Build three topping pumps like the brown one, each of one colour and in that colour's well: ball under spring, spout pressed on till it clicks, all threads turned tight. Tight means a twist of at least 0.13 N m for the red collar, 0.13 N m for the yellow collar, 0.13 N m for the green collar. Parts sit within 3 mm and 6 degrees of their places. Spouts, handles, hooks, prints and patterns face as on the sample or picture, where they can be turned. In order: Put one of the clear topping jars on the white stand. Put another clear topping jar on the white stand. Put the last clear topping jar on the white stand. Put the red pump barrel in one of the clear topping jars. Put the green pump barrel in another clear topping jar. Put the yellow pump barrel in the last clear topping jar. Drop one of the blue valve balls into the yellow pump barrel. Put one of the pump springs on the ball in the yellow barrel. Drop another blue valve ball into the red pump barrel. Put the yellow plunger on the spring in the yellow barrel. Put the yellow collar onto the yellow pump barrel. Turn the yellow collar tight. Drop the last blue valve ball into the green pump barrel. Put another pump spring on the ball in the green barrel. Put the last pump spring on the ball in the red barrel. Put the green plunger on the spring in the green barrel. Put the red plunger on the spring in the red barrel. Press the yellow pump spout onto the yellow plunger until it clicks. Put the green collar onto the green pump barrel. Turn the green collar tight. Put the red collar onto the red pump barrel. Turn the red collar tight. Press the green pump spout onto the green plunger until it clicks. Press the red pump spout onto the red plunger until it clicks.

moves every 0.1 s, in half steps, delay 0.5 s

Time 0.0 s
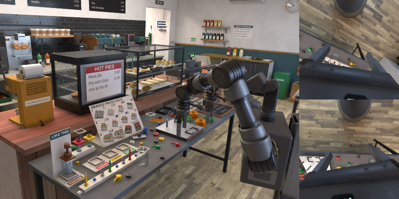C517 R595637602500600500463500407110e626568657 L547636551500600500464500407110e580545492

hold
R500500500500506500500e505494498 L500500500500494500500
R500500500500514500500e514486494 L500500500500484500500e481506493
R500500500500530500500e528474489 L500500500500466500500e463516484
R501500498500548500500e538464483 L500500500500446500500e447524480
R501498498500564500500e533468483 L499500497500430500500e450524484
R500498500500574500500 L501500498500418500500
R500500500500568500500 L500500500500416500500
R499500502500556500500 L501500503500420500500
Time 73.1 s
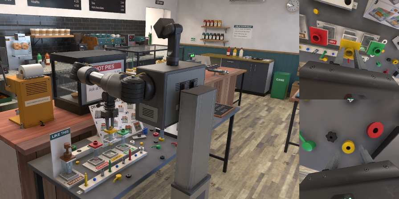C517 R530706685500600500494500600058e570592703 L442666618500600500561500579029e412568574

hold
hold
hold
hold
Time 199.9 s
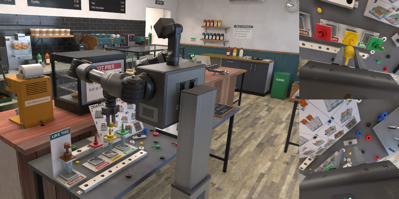C517 R483649705499600500591501540032e539554699 L444658616500600500561500579030e411562572

L500512500
hold
L500502500
hold
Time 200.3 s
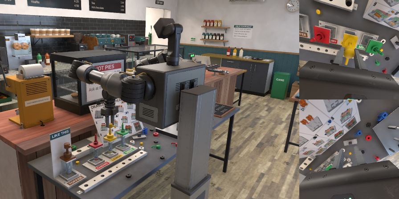C517 R483649705499600500591501540032e539554699 L442660618500600500560500580030e411563573

hold
L500504500
L499514502
L499534502
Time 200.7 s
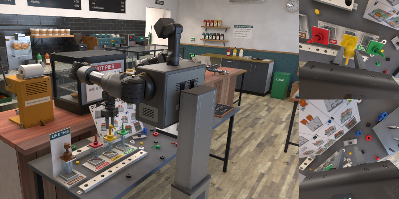C517 R483649705499600500591501540032e539554699 L442663618500600500560500580030e411565573

L499546502
L501522498
L499494497
L496480498
L496468498
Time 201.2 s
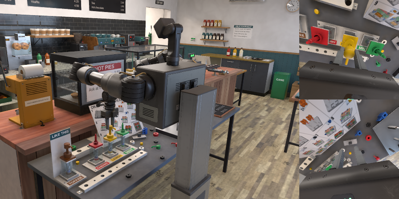C517 R483649705499600500591501540032e539554699 L442664618500600501560500580030e411566574

L499466497
L502470496
L502478496
L501488498
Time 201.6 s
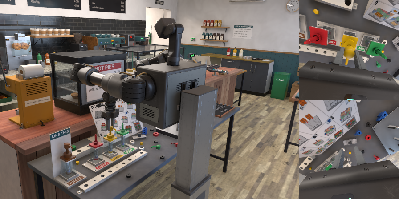C517 R483649705499600500591501540032e539554699 L443664618499600501560500580030e412567574

L499494502
hold
hold
hold
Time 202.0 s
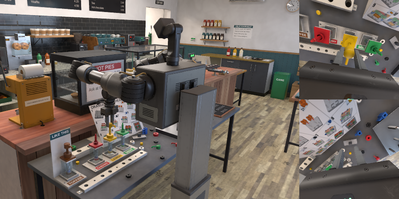C517 R483649705499600500591501540032e538554699 L442659618500600501560500580030e411563573

L501500498
hold
hold
hold
